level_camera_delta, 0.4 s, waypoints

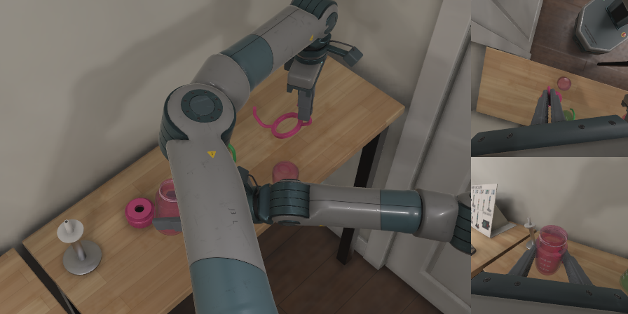R -149 1025 651, -90 39 20, 28 17 94, 64. L 130 965 851, 2 100 1, -36 2 -93, 7. Base. Camera 1141, -1 80 61, 100 2 0

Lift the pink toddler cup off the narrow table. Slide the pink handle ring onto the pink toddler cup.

R518465497484506518485 L449429461474473448494 B500500500
